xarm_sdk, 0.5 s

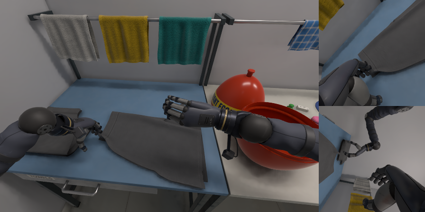R 468 -53 1019, 84 49 -24, -43 87 26, 50, tips 15 14 124, 21 79 125, 4 79 125, -13 80 122, -27 82 110. L 447 269 860, -8 3 -100, -95 31 9, 64, tips 15 -8 124, 21 -86 125, 3 -86 126, -13 -87 122, -27 -88 109. Base. Head 0 42. Camera 134 0 1328, 74 0 -67, 0 -100 0
right.set_servo_cartesian([467.7, -52.7, 1018.8, 133.1, 69.0, 161.3])
right.set_gripper_position(440)
right.move_thumb(14.9, 14.4, 124.2)
right.move_index(21.0, 79.1, 125.1)
right.move_middle(3.6, 79.1, 125.2)
right.move_ring(-12.6, 79.9, 121.7)
right.move_little(-27.5, 81.8, 109.5)
left.set_servo_cartesian([447.0, 269.0, 859.6, 175.0, -0.1, -108.0])
left.set_gripper_position(563)
left.move_thumb(14.9, -7.5, 124.4)
left.move_index(21.5, -86.0, 125.5)
left.move_middle(3.5, -86.1, 125.6)
left.move_ring(-12.6, -86.8, 121.7)
left.move_little(-27.4, -88.3, 109.2)
base.move(0.0, 0.0, 0.0)
head.move(0.0, 42.1)

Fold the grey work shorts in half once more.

right.set_servo_cartesian([444.4, -89.1, 959.5, 141.6, 27.6, 155.8])
right.set_gripper_position(442)
right.move_thumb(15.1, 14.0, 124.0)
right.move_index(21.0, 79.2, 125.1)
right.move_ring(-12.6, 80.3, 121.6)
left.set_servo_cartesian([447.1, 269.1, 859.7, 175.0, -0.1, -108.0])
left.set_gripper_position(565)
left.move_thumb(15.0, -8.1, 124.3)
left.move_index(21.4, -85.5, 125.5)
left.move_ring(-12.5, -86.9, 121.7)
left.move_little(-27.2, -87.7, 109.2)
base.move(-0.1, 0.0, 0.0)
